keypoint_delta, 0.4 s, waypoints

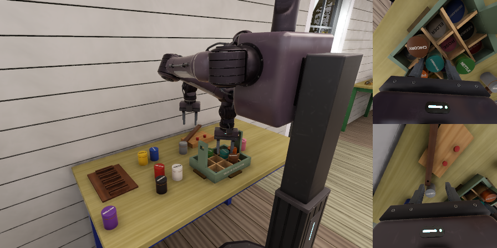R 19 422 1090, 0 100 0, 99 0 -14, 53. L 189 504 907, 0 100 0, -99 0 14, 54. Base. Camera 575, 0 37 93, 100 0 0

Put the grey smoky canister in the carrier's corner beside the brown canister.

R500500500 L442467504499500501499500501 B500500500
